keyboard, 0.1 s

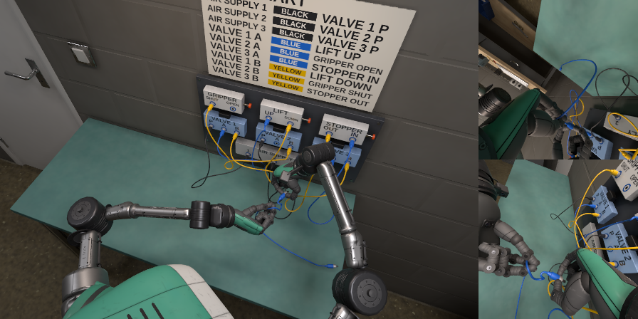R 133 878 510, 9 94 -32, -64 30 71, 1, tips 17 35 106, 19 57 107, 6 45 63, -10 43 56, -22 41 51. L 84 867 468, 74 8 67, -50 -60 63, 0, tips 14 -43 125, 24 -48 125, 6 -49 125, -10 -43 56, -22 -41 51. Base. Camera 1104, -1 80 59, 100 1 0

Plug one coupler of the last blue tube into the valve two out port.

R> x1
